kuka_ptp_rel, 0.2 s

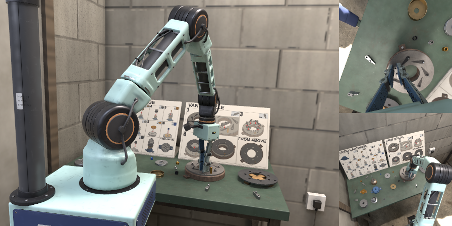R joints 44 38 21 103 -19 42 38, 467 -233 55, 0 0 -100, 78 62 0, 12. Torso joints 371. Base. Camera -580 -229 452, 98 14 -17, 14 -99 4

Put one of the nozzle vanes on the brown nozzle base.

PTP_REL {A1 -0.07, A2 0.29, A3 -0.14, A4 -0.02, A5 -0.07, A6 -0.25, A7 0.01}
GRIP(7.9)
